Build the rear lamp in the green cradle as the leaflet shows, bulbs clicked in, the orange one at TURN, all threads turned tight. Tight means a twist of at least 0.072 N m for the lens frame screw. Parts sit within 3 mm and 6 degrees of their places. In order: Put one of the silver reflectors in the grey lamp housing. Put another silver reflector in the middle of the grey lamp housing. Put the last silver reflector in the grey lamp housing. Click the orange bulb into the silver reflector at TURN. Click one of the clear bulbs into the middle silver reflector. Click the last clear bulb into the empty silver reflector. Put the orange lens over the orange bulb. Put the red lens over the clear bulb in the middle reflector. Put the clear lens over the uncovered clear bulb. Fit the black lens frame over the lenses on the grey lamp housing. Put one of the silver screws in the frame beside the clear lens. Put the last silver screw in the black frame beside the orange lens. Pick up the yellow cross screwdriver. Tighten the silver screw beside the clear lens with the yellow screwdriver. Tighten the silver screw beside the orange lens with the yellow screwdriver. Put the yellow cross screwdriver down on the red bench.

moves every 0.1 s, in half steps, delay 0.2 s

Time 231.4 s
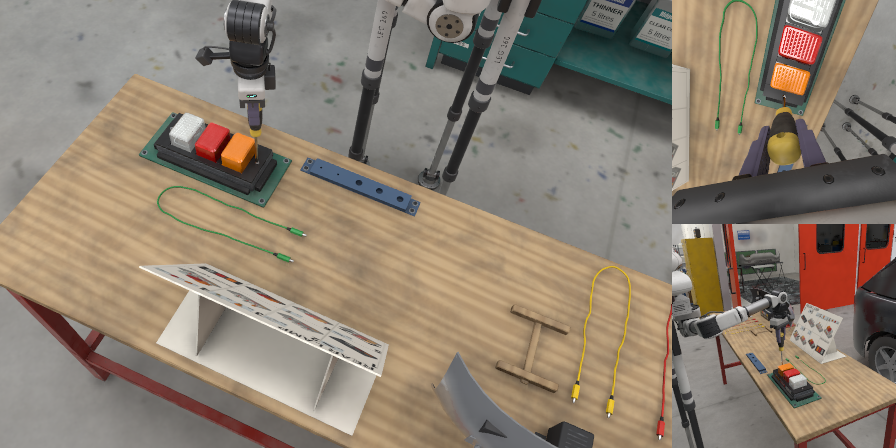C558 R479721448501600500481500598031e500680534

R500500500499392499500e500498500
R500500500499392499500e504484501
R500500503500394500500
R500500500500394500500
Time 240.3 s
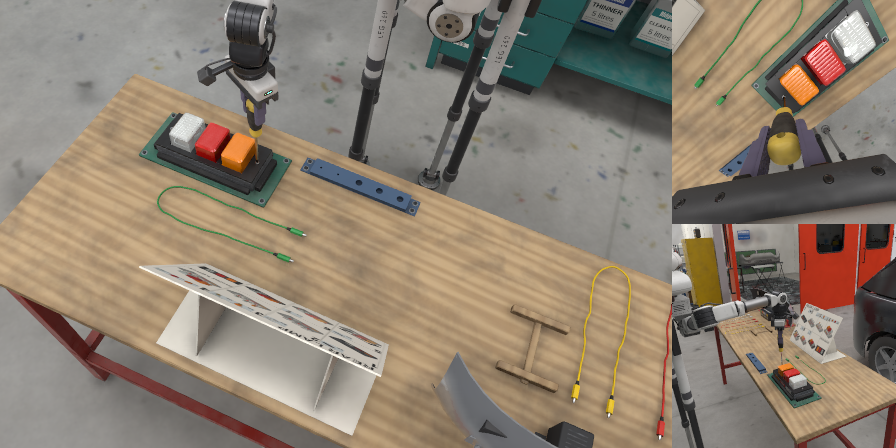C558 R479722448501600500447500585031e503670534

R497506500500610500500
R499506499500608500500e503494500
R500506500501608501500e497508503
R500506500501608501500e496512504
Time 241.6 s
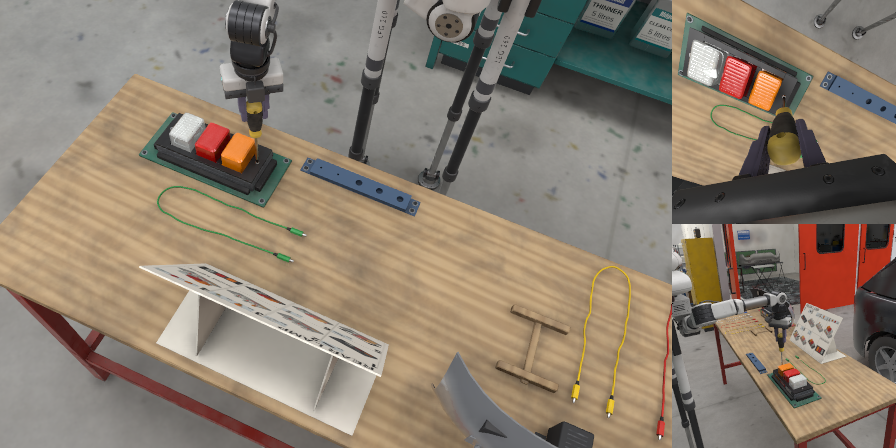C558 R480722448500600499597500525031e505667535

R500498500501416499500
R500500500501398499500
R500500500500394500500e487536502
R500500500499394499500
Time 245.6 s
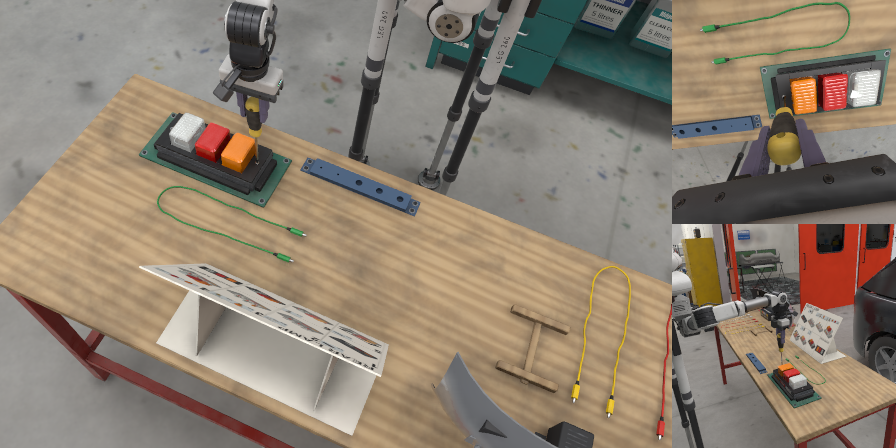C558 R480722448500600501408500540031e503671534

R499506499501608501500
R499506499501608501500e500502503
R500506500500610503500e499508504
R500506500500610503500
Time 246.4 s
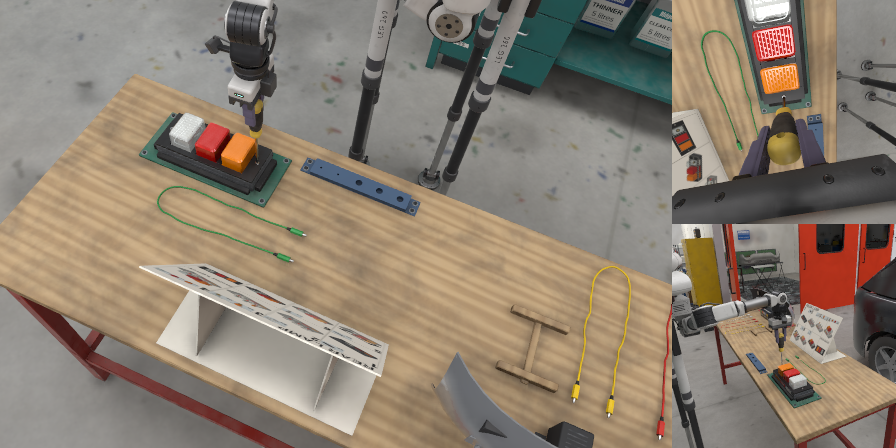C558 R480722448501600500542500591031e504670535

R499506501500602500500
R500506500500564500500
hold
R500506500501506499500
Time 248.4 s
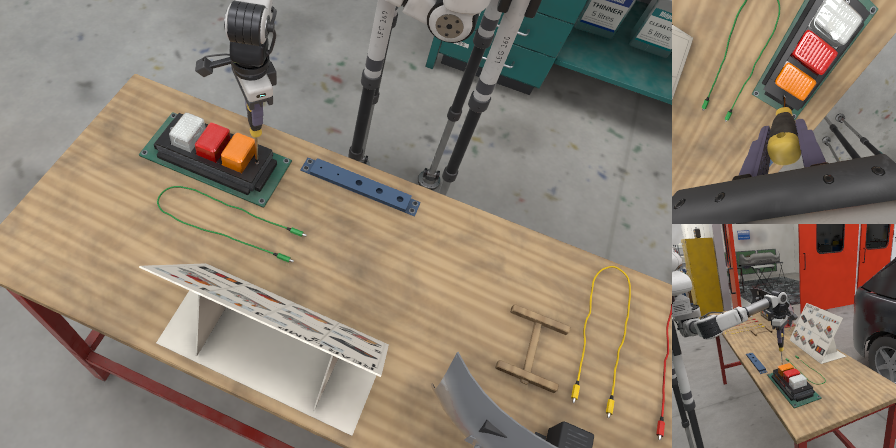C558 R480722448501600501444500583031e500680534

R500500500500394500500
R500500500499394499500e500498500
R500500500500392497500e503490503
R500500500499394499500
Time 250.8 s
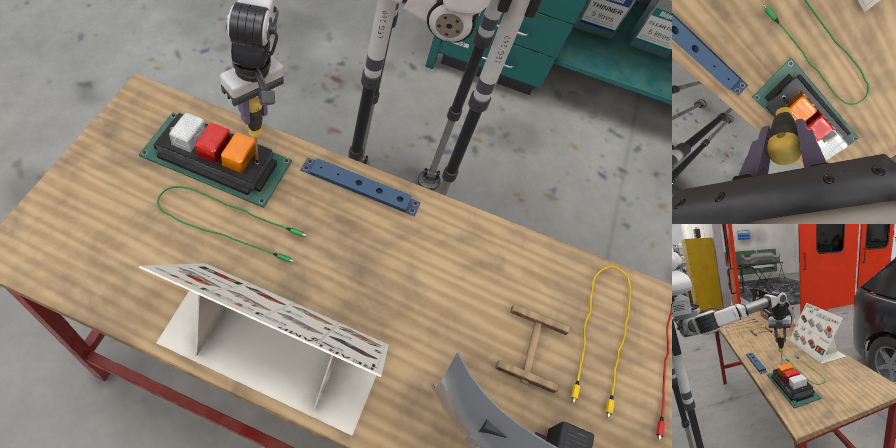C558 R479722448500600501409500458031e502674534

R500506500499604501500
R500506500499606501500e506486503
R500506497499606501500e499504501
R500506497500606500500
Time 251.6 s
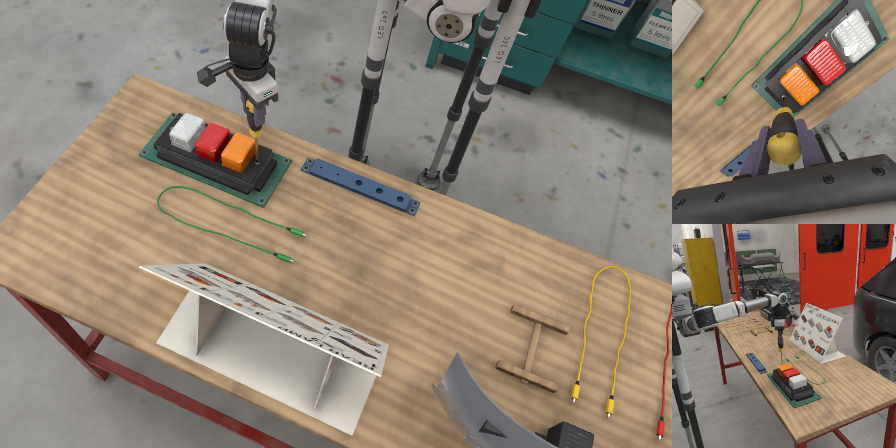C558 R480722448501600501446500584031e503670534

hold
hold
R499504499500498500506
R499502499500494500500
R499492499500490500500
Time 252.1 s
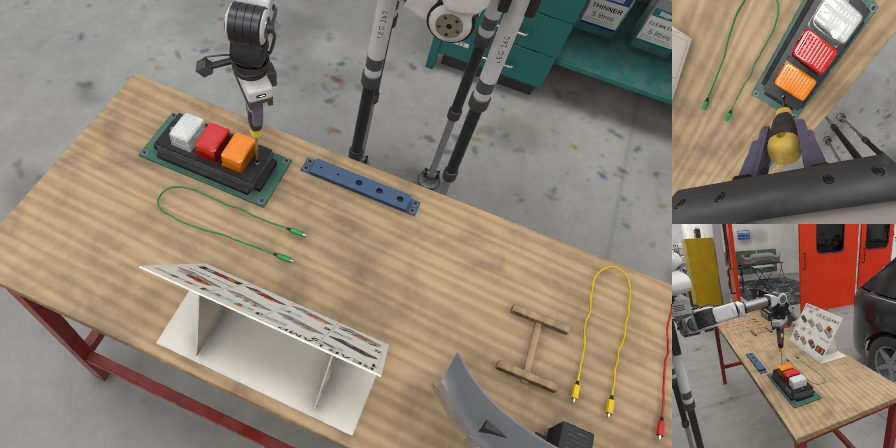C558 R480722448501600500462500593031e503671535

R500476500500488500500
R501452499499492501500
R504440496499496501500
R513452485497488503500
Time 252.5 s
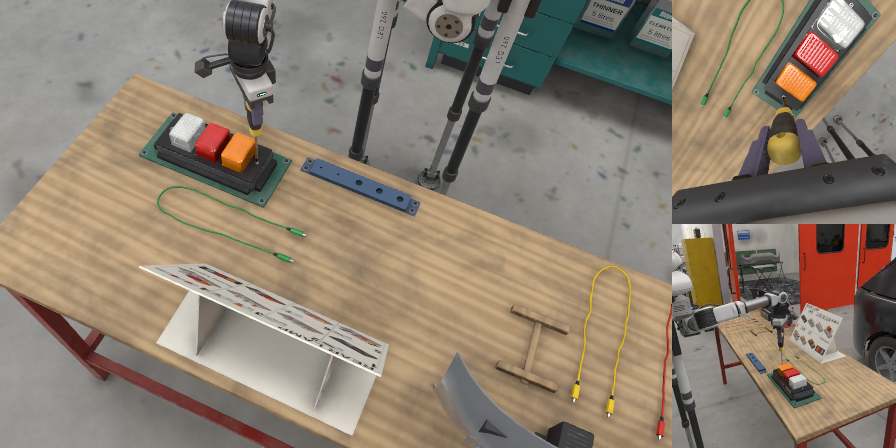C558 R479719448501600500455500589031e504669534

R524472470495478506500
R533490460492470509500
R537500455491466510500
R540506455489466509500
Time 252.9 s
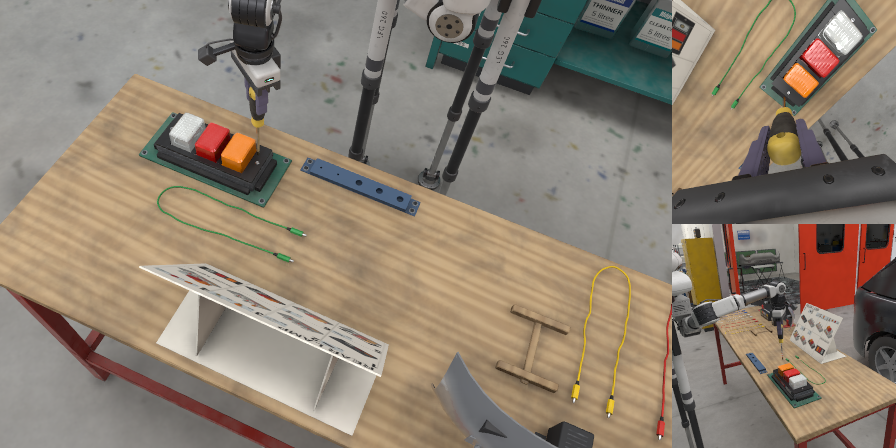C558 R482710444498600498447501585031e505666532

R540506453490466508500
R539506454490464508500
R541506454489464509500
R541508454489466509500
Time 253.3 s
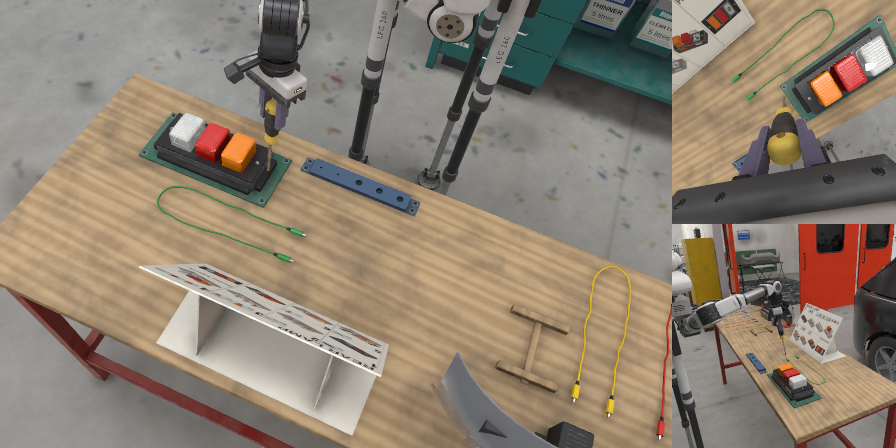C558 R491711434493599490427502569031e503668529

R541508454489466506500
R540510453488464505500
R541512454488464505500
R540512455488466505500
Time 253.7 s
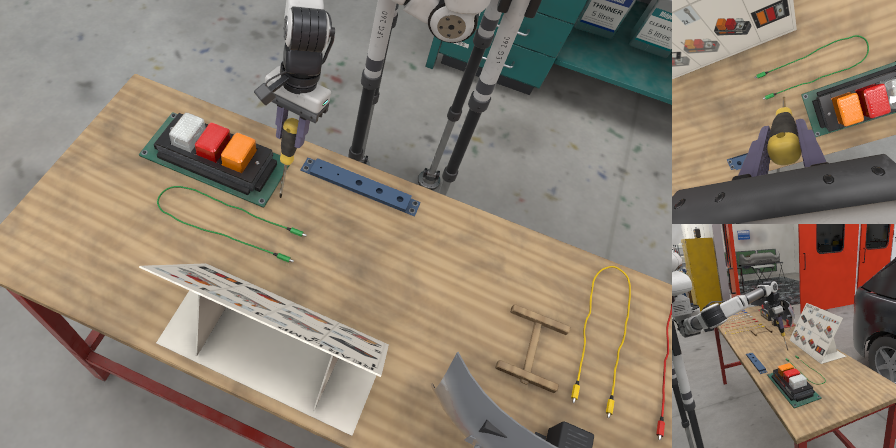C558 R500713424491597480412501547031e502671525

R543514455486464504500
R541514454486464504500
R543516455486466501500
R543516455487466499500
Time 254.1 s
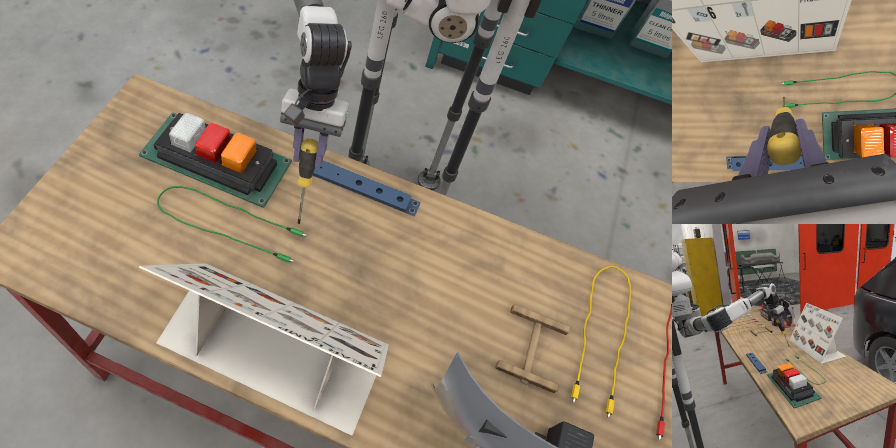C558 R509715414494595468402501521031e499676521

R544516457487464499500
R544516457487464499500
R544514457486466498500
R543516455486466498500
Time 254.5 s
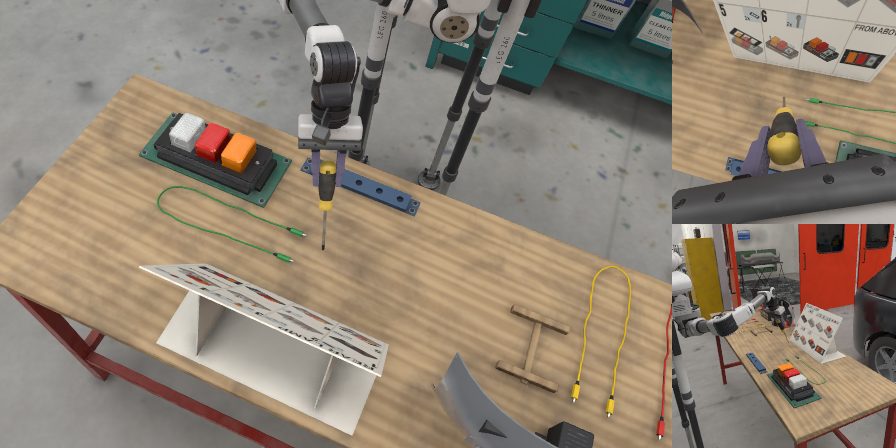C558 R518719404503591459400501495031e497683515

R543516458487464496500
R545518459487464494500
R545520459487466494500
R545520459488466492500
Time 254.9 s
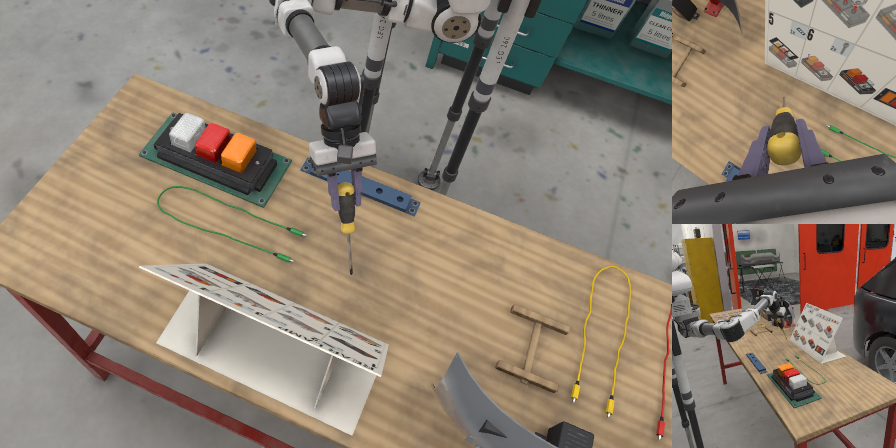C558 R528723395517587453405501468031e496692508

R546520461488464492500
R545522462490464491500
R543524464490466491500
R542524462490466491500
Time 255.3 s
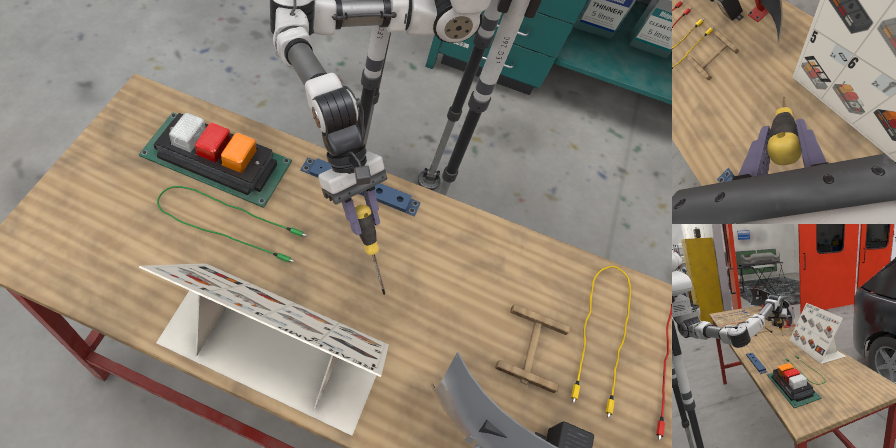C558 R538727386534581452417502444031e496702500

R543524464490466491500
R542524465490466491500
R541524467490466491500
R538526470492468490500
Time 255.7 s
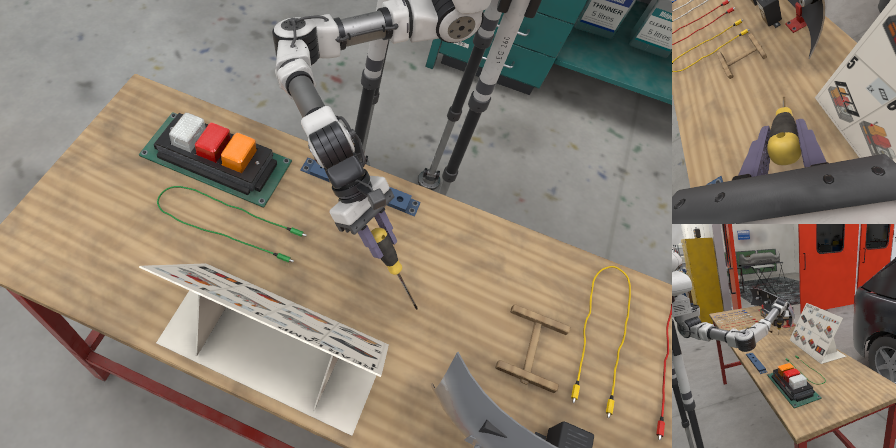C558 R548733377554573459437502422031e501714486

R531532474493474493500
R522538482494482495500
R514540491497490497500
R504534496
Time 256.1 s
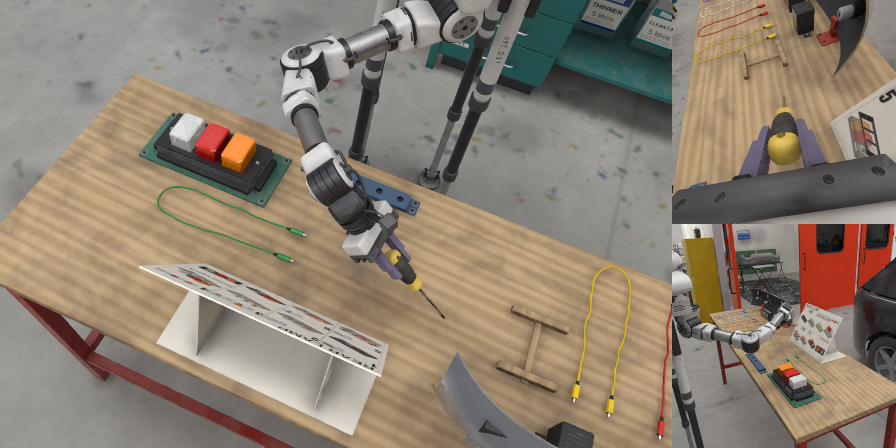C558 R555739371565568467454500411031e505720478

R500524500
R493520505
R486522506
R479534508
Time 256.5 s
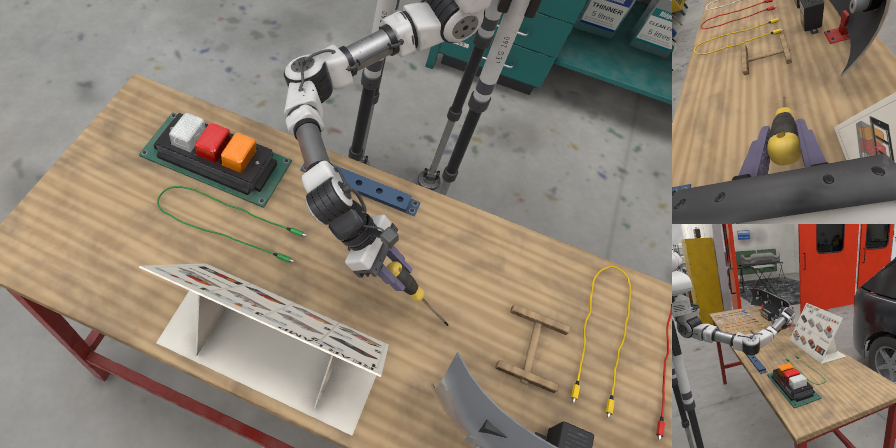C558 R557746370567567469458500409031e507725477

R474546511
R475556513
R479556511
R482558508
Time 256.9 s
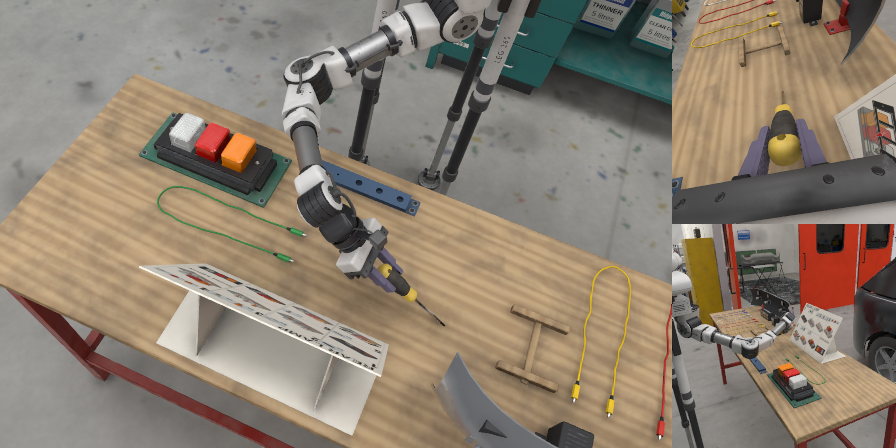C558 R552754372568566468458500409032e506730481

R483556507
R489552503
R493544502
R496530502
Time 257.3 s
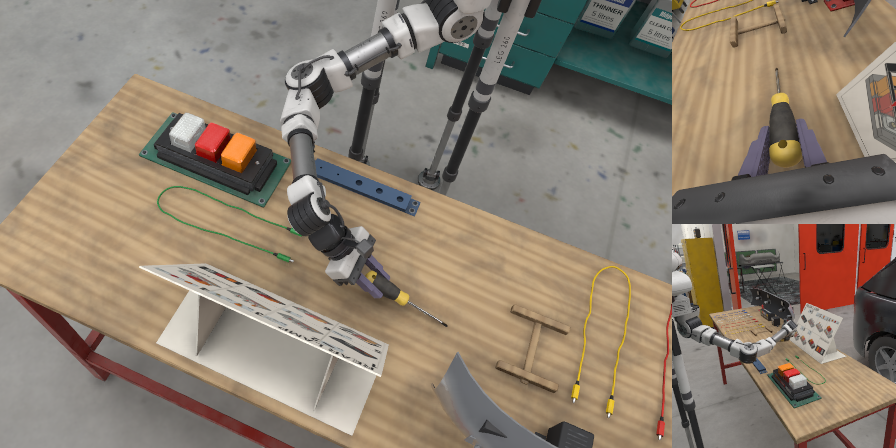C558 R548765374568566469458500409032e507734482

R499518501501500501516
R499510501
hold
hold
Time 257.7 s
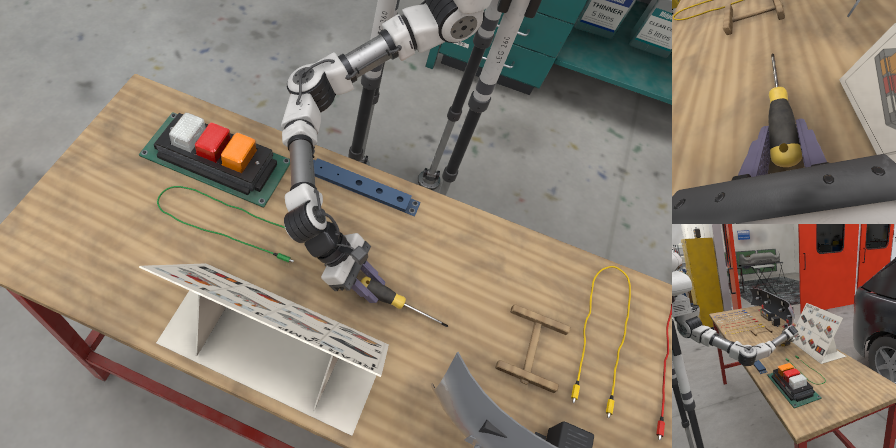C558 R547772374568566469458500409032e508737483

hold
hold
hold
hold
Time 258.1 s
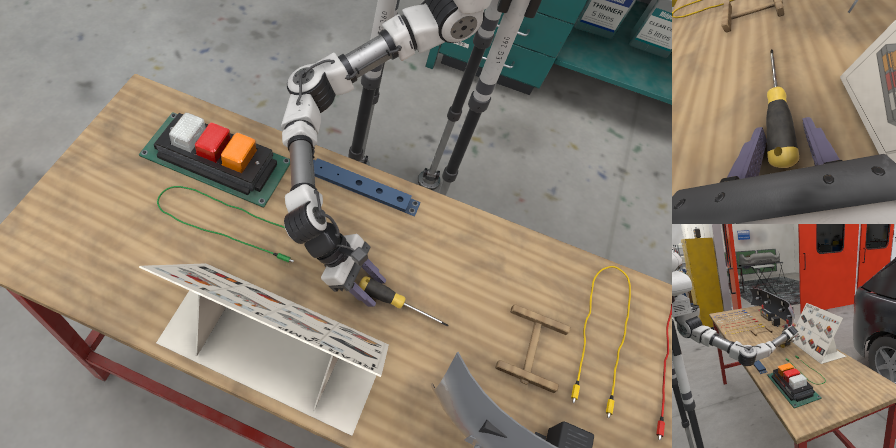C558 R547772374568567469458500409048e508737483

R500480500
R500460500
R500448500
R500446500
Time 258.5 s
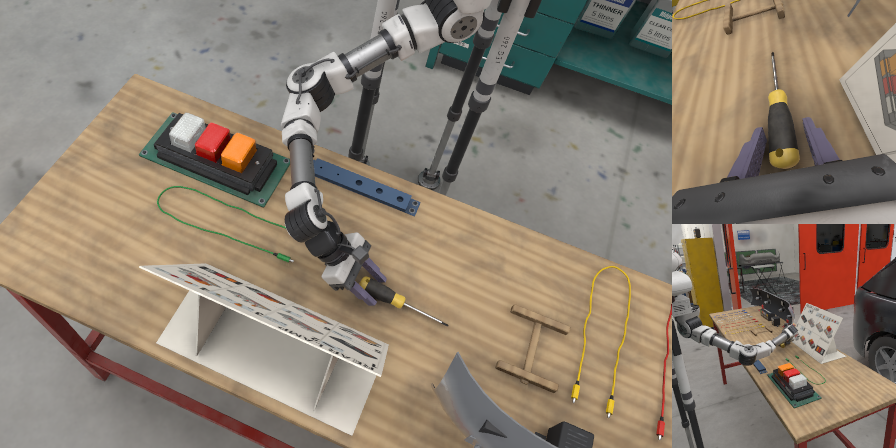C558 R547769374568567469458500409048e508736483

R505452510
R510456522
R515446540
R521432551500500500532
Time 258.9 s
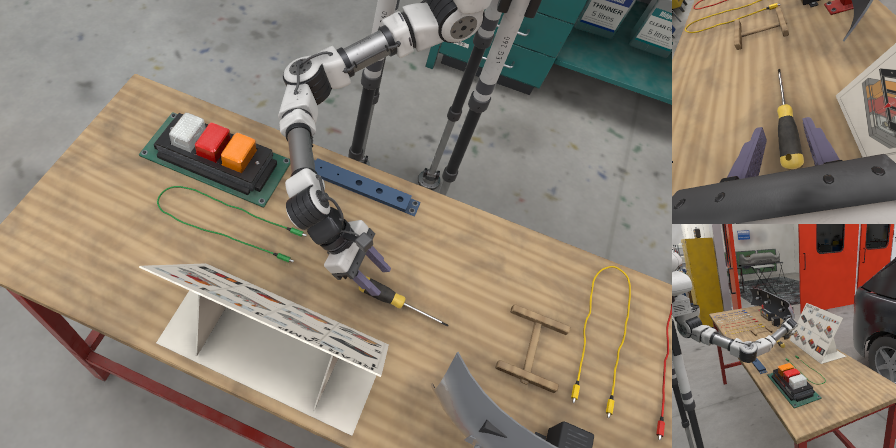C558 R548758376568567469458500409048e506731483

R524428560
R526434561
R523446555
R519460544
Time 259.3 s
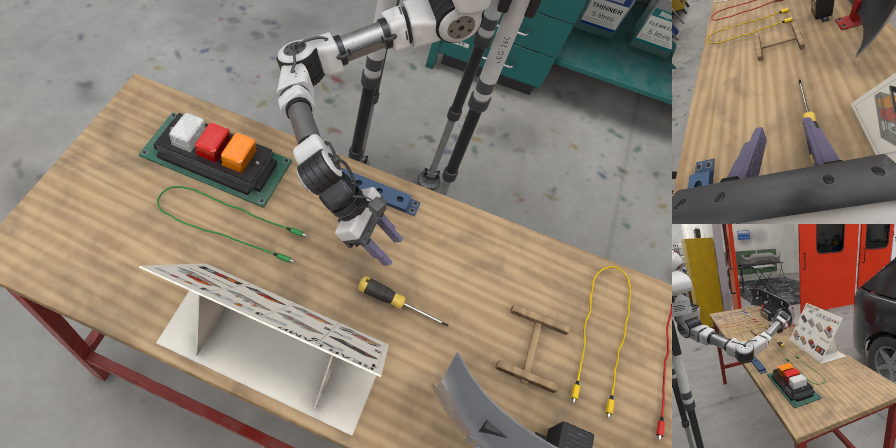C558 R553744387567567469458500409048e502727491

R511480526
R503494508500498500500
hold
hold
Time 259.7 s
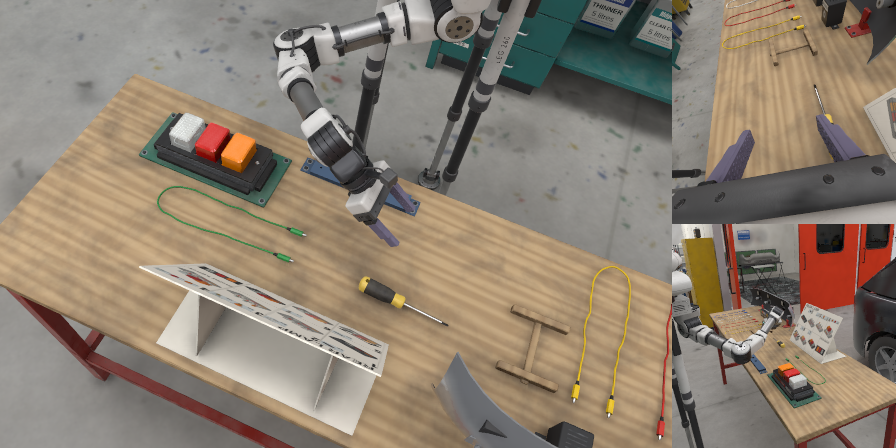C558 R556737395567567469458500409080e499724498

hold
hold
hold
hold
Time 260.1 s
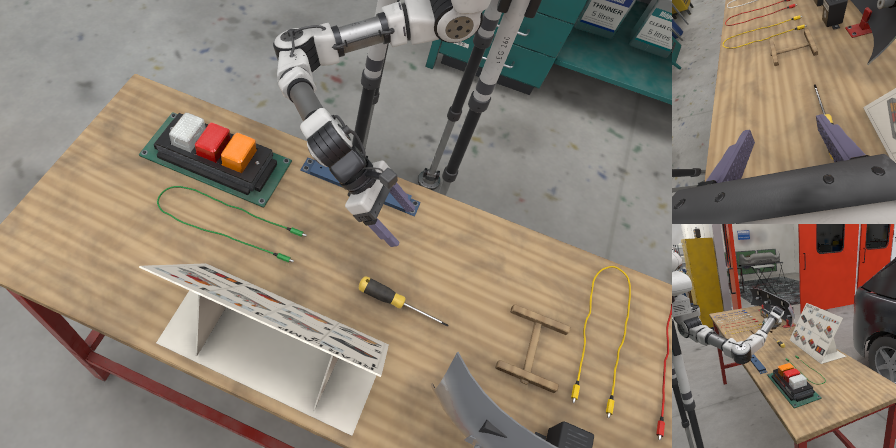C558 R556737395568567469459500409080e500724498

hold
hold
hold
hold
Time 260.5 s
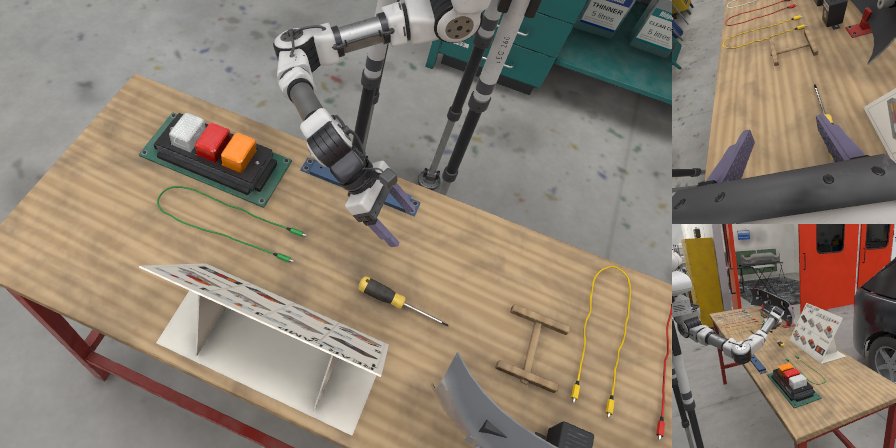C558 R556737395568567469459500409080e500724498

done
